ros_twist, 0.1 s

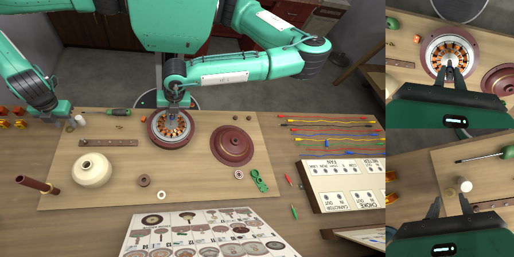R 473 -400 53, 1 1 -100, -1 100 1, 46. L 468 3 122, 0 0 -100, -2 100 0, 21. Base. Camera 848 -26 694, -49 16 -86, 6 99 15

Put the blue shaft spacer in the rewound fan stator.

right_twist: {linear: {x: 0.000, y: 0.000, z: 0.000}, angular: {x: 0.00, y: 0.00, z: 0.00}}
right_gripper: {position: 0.046}
left_twist: {linear: {x: 0.006, y: 0.000, z: -0.084}, angular: {x: 0.00, y: 0.00, z: 0.00}}
left_gripper: {position: 0.016}
cmd_vel: {linear: {x: 0.000, y: 0.000}, angular: {z: 0.00}}
